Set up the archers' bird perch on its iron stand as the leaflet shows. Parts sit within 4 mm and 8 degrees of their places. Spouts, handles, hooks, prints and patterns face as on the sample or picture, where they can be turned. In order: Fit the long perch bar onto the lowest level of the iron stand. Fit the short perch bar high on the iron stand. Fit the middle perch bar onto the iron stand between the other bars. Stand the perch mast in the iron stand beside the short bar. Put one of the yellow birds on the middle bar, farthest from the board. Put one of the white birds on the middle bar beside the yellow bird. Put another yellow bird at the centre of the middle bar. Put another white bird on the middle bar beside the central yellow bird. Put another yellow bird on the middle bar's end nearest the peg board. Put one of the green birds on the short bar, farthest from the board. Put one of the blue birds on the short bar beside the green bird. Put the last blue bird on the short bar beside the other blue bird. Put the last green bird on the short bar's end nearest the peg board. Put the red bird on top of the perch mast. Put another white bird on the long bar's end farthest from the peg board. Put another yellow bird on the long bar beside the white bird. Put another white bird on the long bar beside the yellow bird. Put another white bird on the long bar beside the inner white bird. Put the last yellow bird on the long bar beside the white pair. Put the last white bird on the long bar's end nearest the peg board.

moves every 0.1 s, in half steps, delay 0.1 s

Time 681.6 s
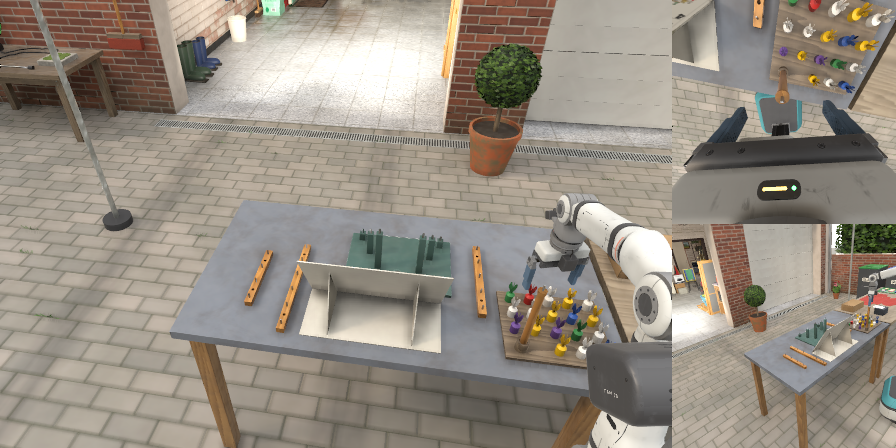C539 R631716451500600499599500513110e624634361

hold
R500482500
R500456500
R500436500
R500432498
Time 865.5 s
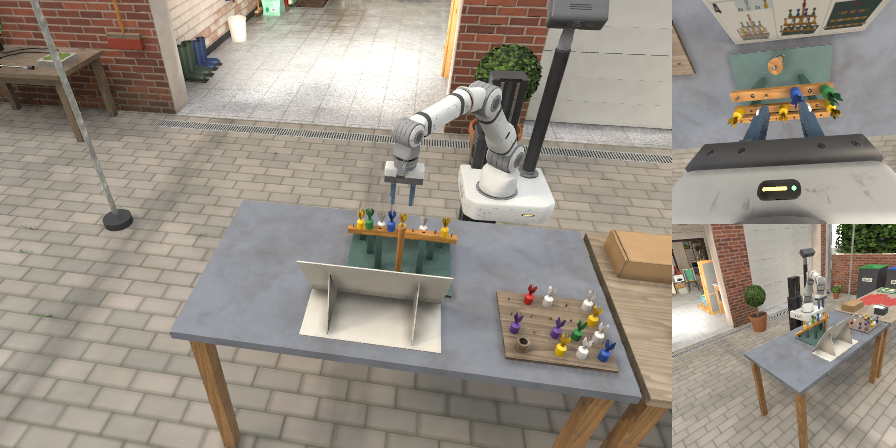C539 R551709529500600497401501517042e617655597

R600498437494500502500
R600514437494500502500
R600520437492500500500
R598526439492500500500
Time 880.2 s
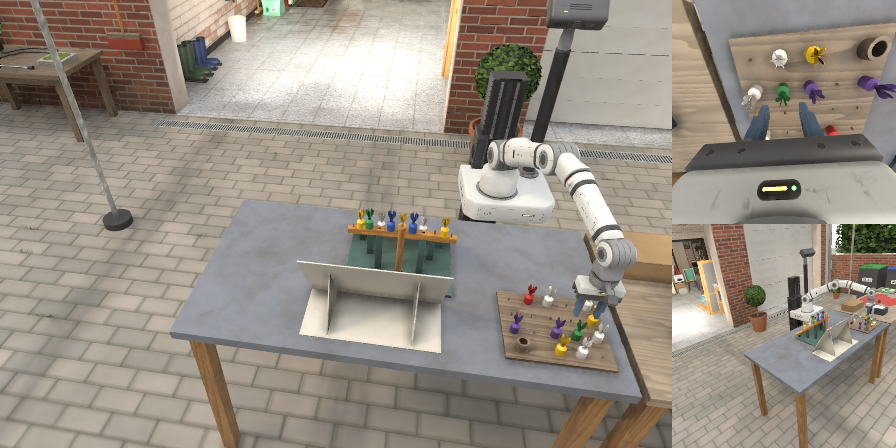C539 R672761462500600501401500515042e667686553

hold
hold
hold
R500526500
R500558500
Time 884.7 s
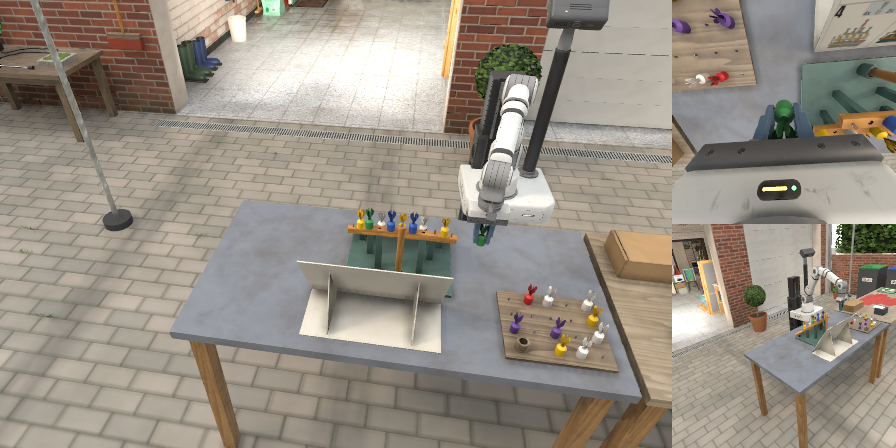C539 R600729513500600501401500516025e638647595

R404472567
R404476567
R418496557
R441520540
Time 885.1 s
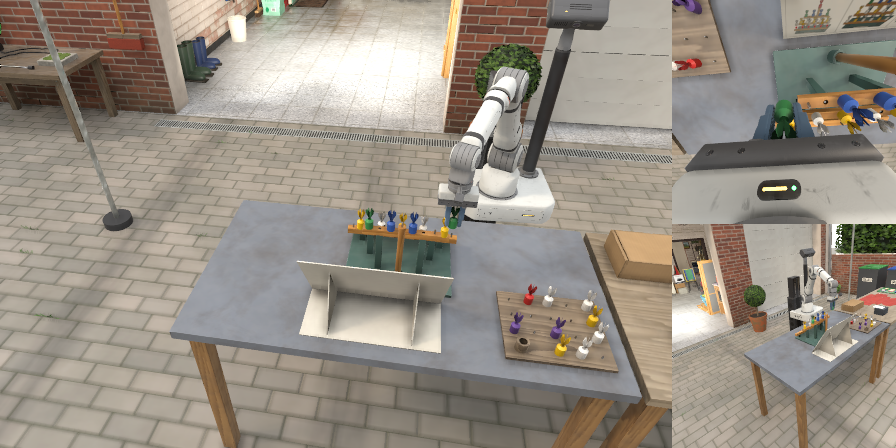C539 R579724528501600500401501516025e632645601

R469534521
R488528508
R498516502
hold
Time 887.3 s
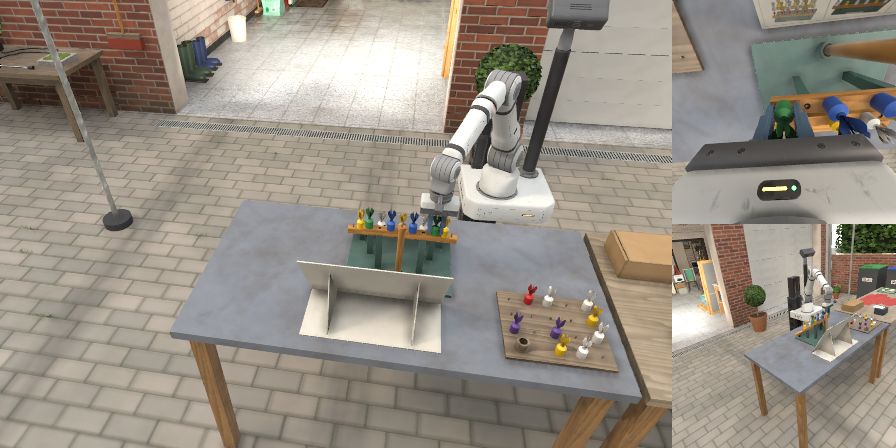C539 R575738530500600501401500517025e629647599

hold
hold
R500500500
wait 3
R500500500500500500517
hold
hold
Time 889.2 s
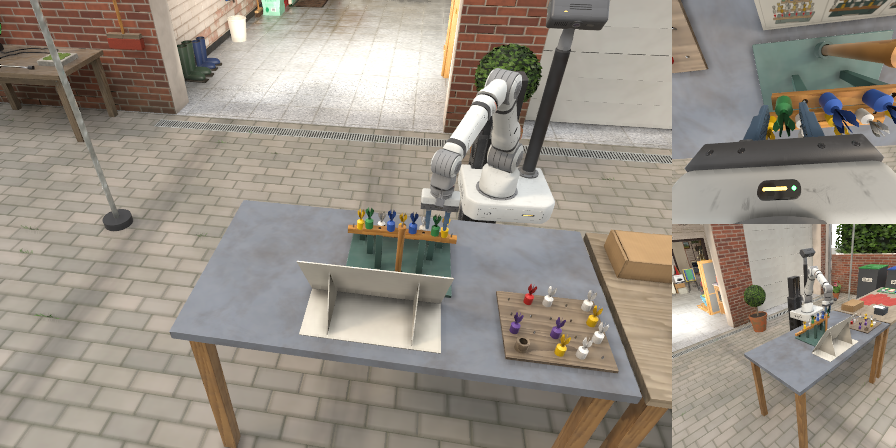C539 R575727530500600501401500517042e630646601

R518392491
R539406483498500500500
R569454470496500500500
R589502461496500500500
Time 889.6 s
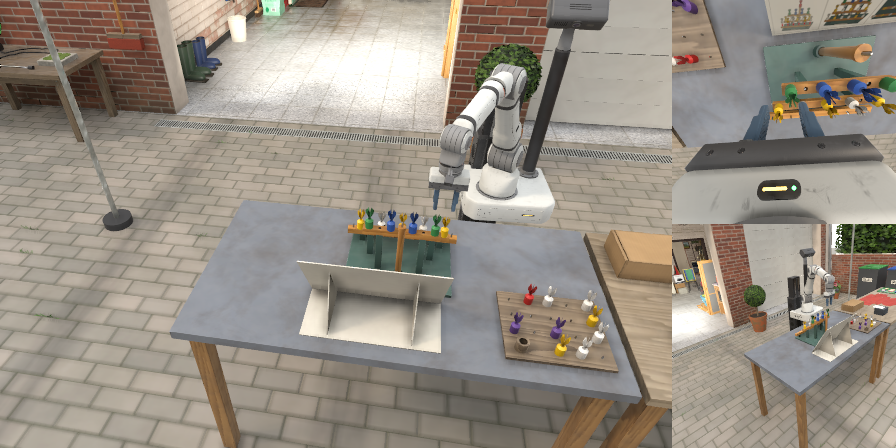C539 R584712526500600499401500517042e635643604

R599542457496500500500
R597556455496500500500
R595562459496500500500
R593564459496500500500
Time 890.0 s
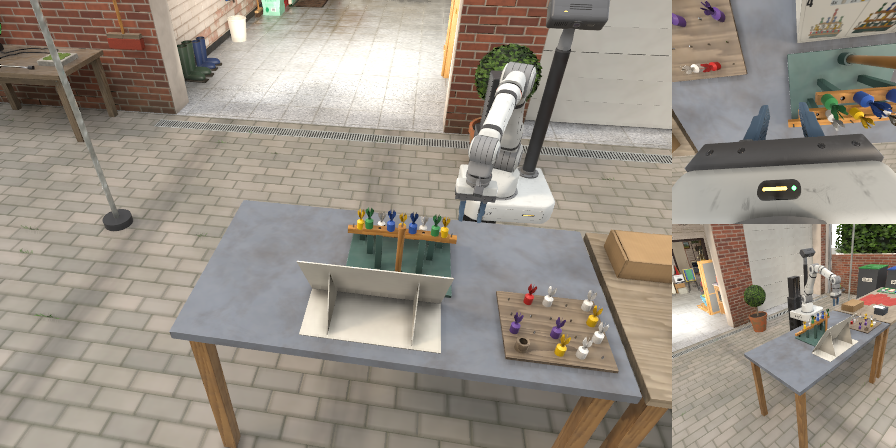C539 R604724517499600497401500517042e642642602

R593566459496498500500
R593564459494498500500
R593564459
R593564459494500500500
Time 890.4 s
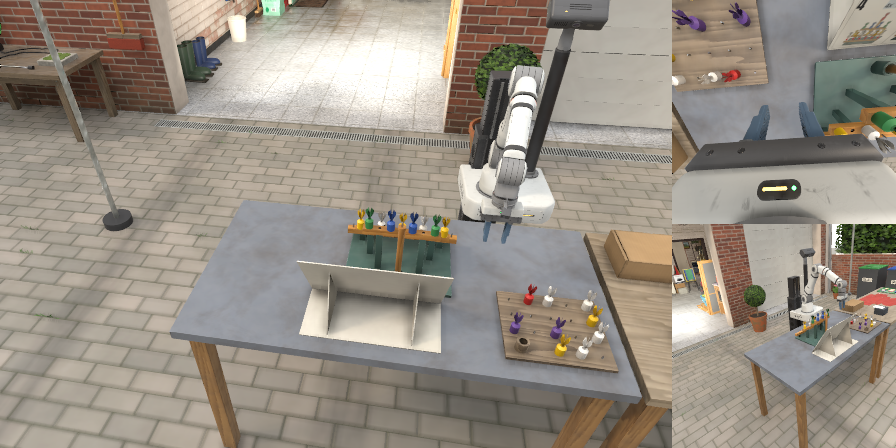C539 R620735509499600494401500516042e647644597

R593564459
R593562459494500498500
R591564459
R587564461494500500500
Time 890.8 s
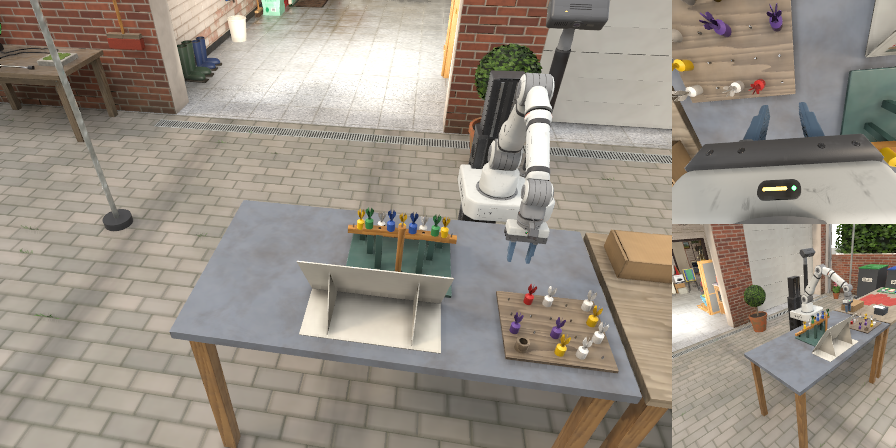C539 R640750500499600491401500516042e653647589

R567562470
R543556483496498500500
R518540491
R506524498
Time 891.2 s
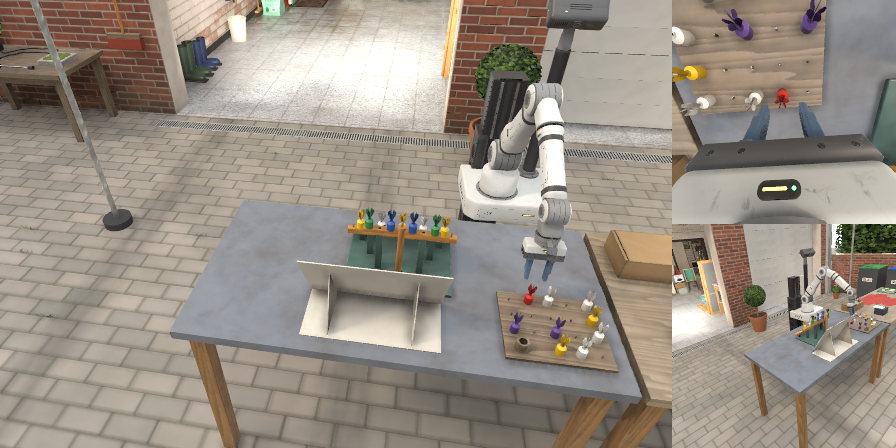C539 R648760496498599489401500516042e656652582

R502510500
hold
hold
hold
R500528500
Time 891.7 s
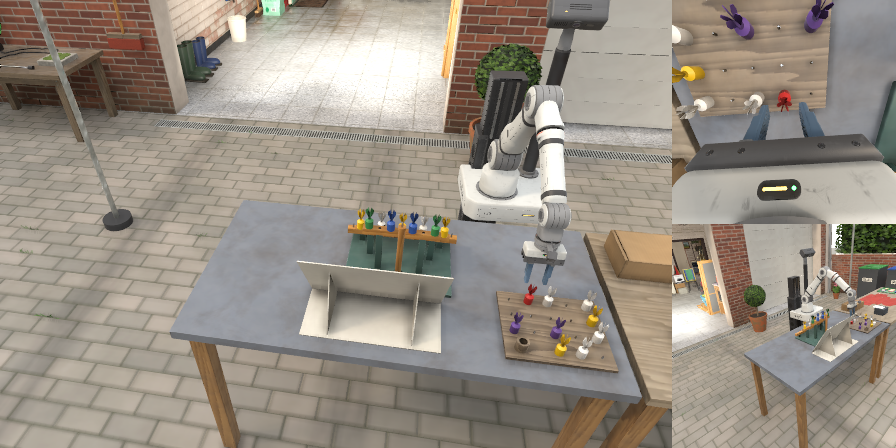C539 R648761496498599489401500516042e656652582

R500558500
R500584502
R500586500
R500572502
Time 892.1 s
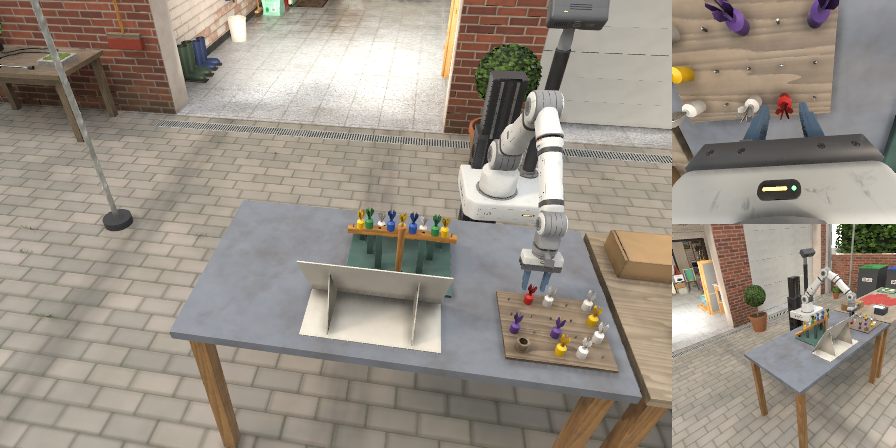C539 R648772496498599489401500516042e656657576

R500552500
R500524502
hold
R500500500
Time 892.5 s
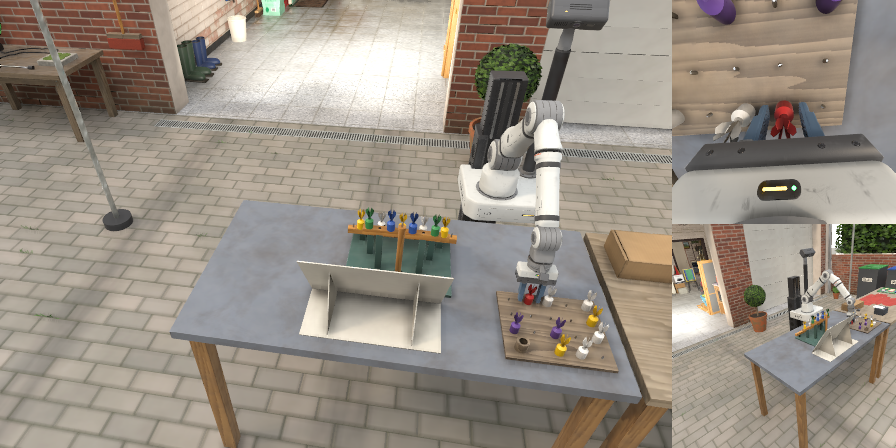C539 R648782497498599489401500516042e656660572

hold
hold
hold
R500498500500500500478
hold
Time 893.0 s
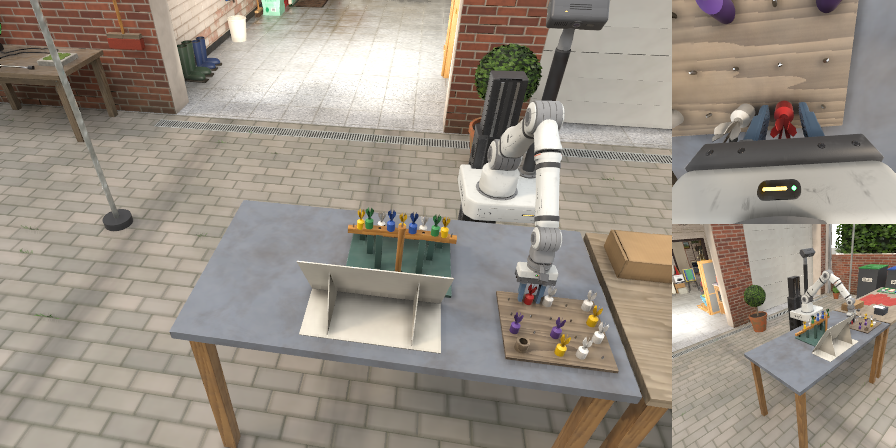C539 R648782497498599489401500516040e656660572

hold
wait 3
R500500502500500500492
hold
hold
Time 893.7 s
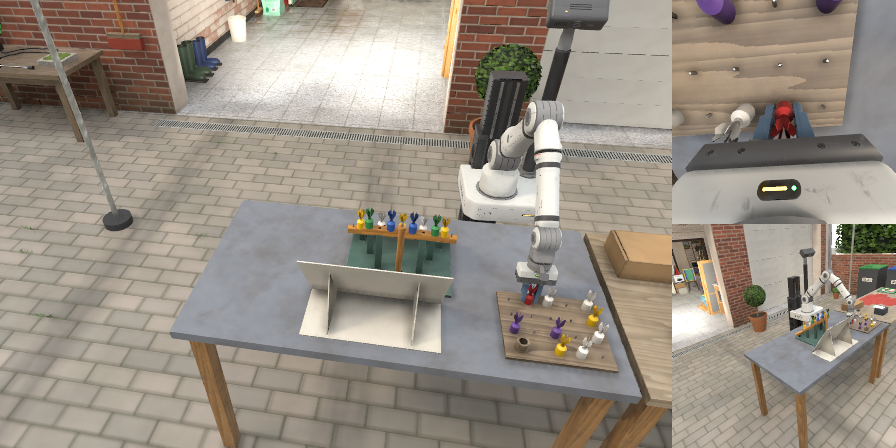C539 R648781497498599489401500516025e656660572

R500496500
R498488500
R494466500
R488444502
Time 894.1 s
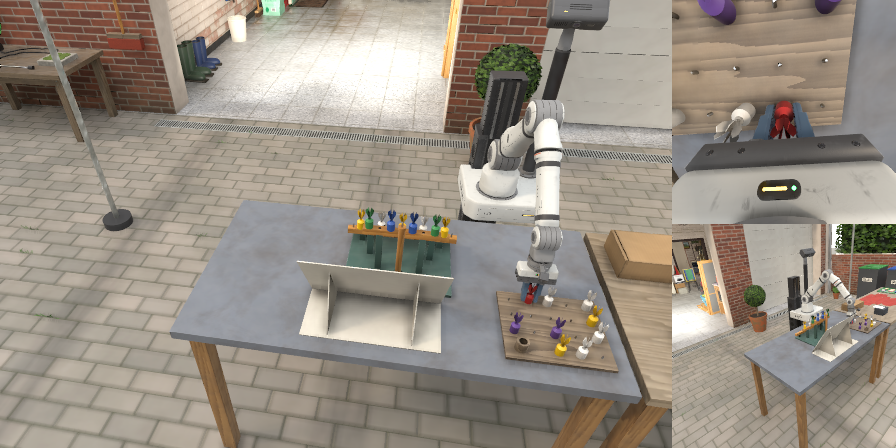C539 R648779497498599489401500516025e656659574

R466424505
R440416512
R416416517
R409424519
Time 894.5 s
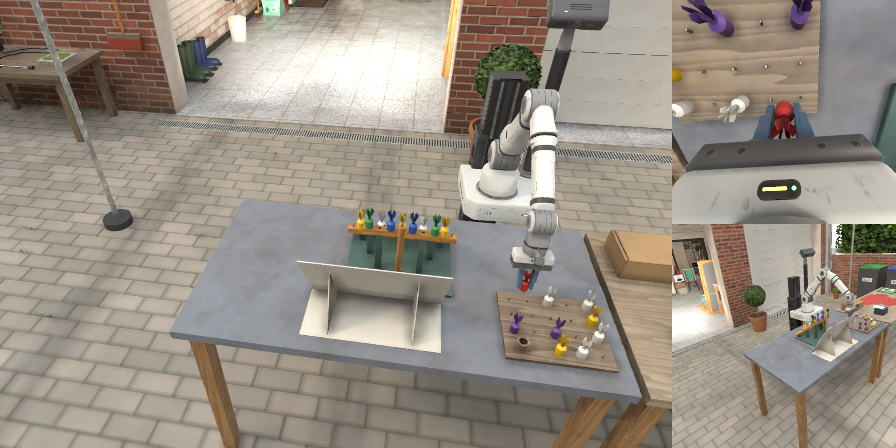C539 R635761499499599488401501516025e652652582

R405432519
R401436519
R399434521500502500500
R401436521
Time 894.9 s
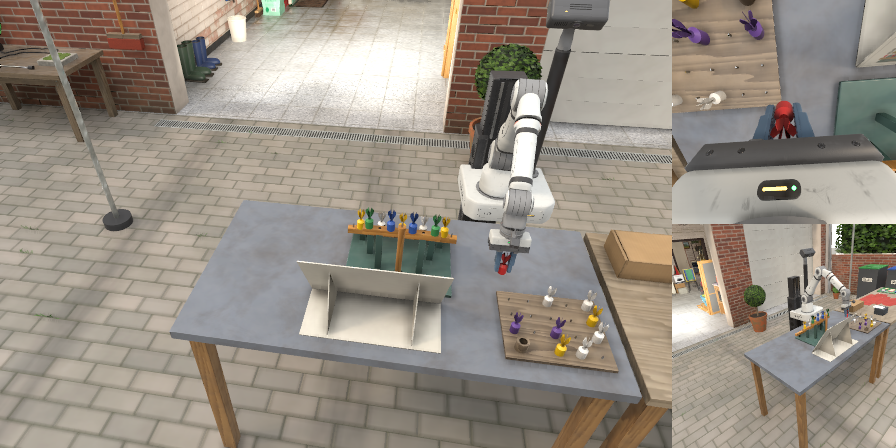C539 R616748503499599488401501516025e644649589

R401436519
R401436519
R401436521
R401436521
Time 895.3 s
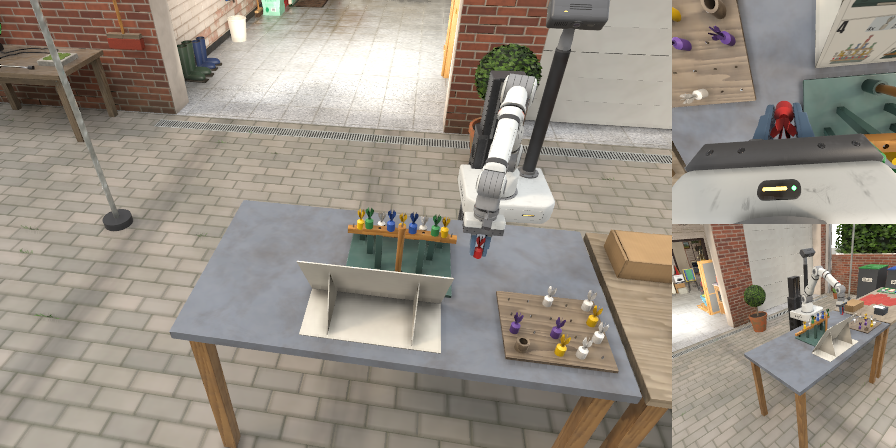C539 R598737507499599488401501516025e638648593

R401436519
R399436519
R401436519
R401436519
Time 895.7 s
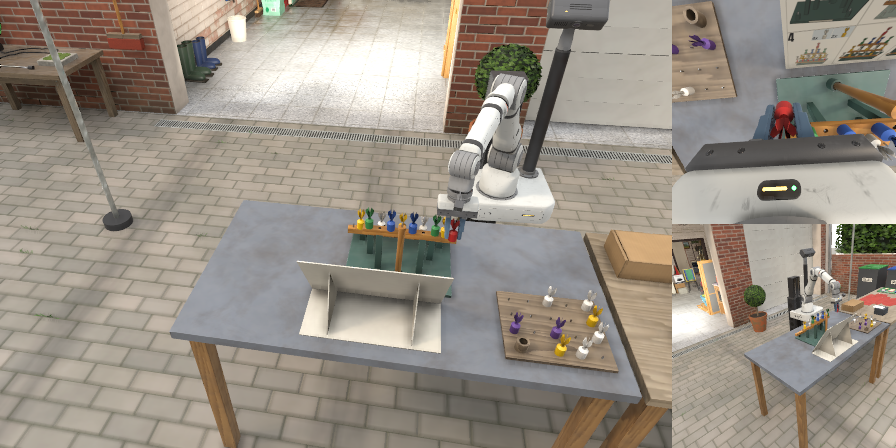C539 R576722511499599488401501516025e630650595

R401436519
R399438519
R399440521
R403450519
